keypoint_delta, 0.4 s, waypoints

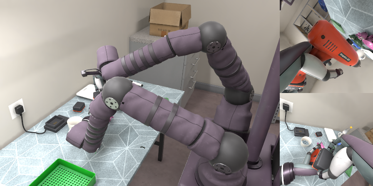R -166 548 920, 0 100 0, -39 1 92, 39, tips 13 5 140, 14 81 141, 7 37 65, -9 37 58, -23 35 52. L -193 629 997, -26 -14 96, -96 -9 -27, 12, tips 43 -13 140, 21 -52 141, 5 -29 121, -8 -28 116, -26 -37 116. Camera 1505, 1 50 87, 100 -2 0

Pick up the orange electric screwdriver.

R500496499495500514506499488t501538493i504460487m500500500r500500500l500500500 L498503500516501505493499498t499487500i500501499m500500500r500500500l499500500
